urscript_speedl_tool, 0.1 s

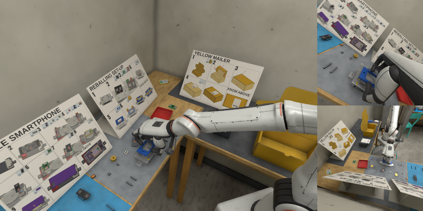R -37 700 550, -15 98 9, -85 -17 50, 27, tips 23 34 156, 23 101 158, 9 64 89, -15 61 80, -31 59 73. Camera 752, 1 63 77, 100 -2 0

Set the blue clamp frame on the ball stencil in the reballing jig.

speedl(in_tool([0.003, -0.003, 0.014, 0.00, 0.00, 0.00]), a=5)
rq_move(233)
set_thumb([0.000, 0.000, 0.000])
set_index([0.000, 0.000, 0.000])
set_middle([0.000, 0.000, 0.000])
set_ring([0.000, 0.000, 0.000])
set_little([0.000, 0.000, 0.000])
